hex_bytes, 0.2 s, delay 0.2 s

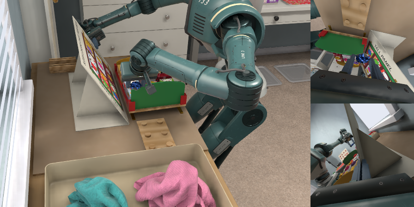R -236 684 1419, 26 1 -97, -84 50 -22, 3. L -42 625 1029, -13 82 55, -97 0 -22, 42. Base. Camera 817, 2 56 83, 100 -4 0

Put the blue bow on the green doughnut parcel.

800800800800800800FFF6CB71F8DBA8E7FABAAA9A800800800
